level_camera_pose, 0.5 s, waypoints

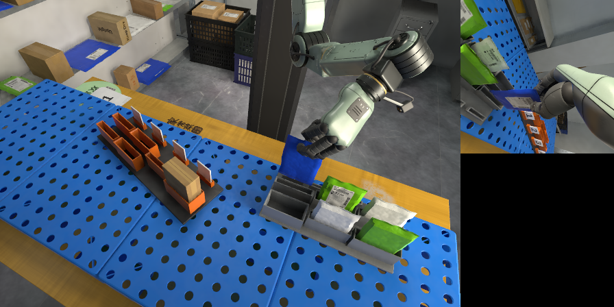R 190 465 422, -51 82 26, -44 0 -90, 3, tips 20 46 148, 31 68 150, 8 68 149, -13 50 68. Camera 774, 1 76 65, 100 -1 0
R548616355449582526456500410003t500500500i500500500m500500500r500500500

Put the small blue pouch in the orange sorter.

R519605363447578535447502415000t503523490i497487495m499489495
